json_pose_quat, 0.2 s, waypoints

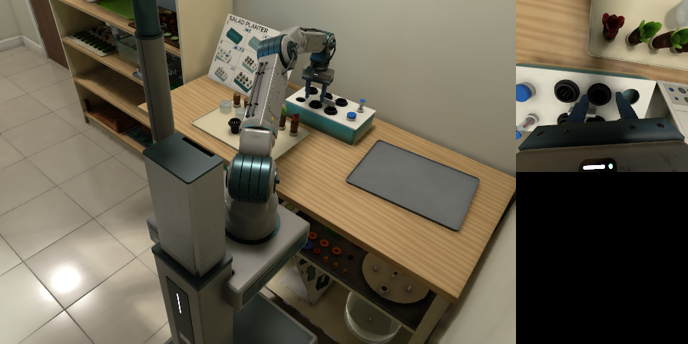R 692 225 119, -1 0 -100, -24 97 0, 50. Base. Camera -504 -473 906, 59 47 -66, 65 -76 4
{"arm": {"position": [0.692, 0.225, 0.119], "rotation": [0.004, 0.119, -0.993, 0.000], "gripper": 0.050}, "base": [0.000, 0.000, 0.000]}

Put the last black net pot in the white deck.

{"arm": {"position": [0.653, 0.250, 0.130], "rotation": [-0.004, 0.119, -0.993, 0.000], "gripper": 0.059}}
